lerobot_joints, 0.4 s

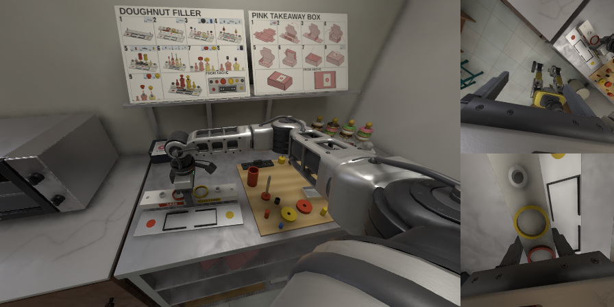R joints 75 36 -86 92 -102 86 -3, 469 -156 53, -1 0 -100, -86 52 0, 56. L joints 160 39 -119 93 -38 107 -131, 330 200 468, 0 0 -100, 0 -100 0, 110. Torso joints 436. Base. Head -38 36. Camera 110 -53 485, 64 -49 -59, -61 -79 0
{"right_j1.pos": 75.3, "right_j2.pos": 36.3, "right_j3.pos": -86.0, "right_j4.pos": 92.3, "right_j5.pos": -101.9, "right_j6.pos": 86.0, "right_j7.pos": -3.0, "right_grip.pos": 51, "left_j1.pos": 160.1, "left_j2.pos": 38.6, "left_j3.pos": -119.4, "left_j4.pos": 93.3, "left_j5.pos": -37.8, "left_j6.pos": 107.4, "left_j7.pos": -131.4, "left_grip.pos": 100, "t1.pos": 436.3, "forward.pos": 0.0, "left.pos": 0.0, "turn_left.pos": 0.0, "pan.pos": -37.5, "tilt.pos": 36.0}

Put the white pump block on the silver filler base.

{"right_j1.pos": 74.4, "right_j2.pos": 36.1, "right_j3.pos": -86.4, "right_j4.pos": 91.9, "right_j5.pos": -102.7, "right_j6.pos": 85.1, "right_j7.pos": -3.0, "right_grip.pos": 41, "left_j1.pos": 160.1, "left_j2.pos": 38.6, "left_j3.pos": -119.4, "left_j4.pos": 93.4, "left_j5.pos": -37.8, "left_j6.pos": 107.4, "left_j7.pos": -131.3, "left_grip.pos": 100, "t1.pos": 436.5, "forward.pos": 0.0, "left.pos": 0.0, "turn_left.pos": 0.0, "pan.pos": -37.5, "tilt.pos": 36.0}
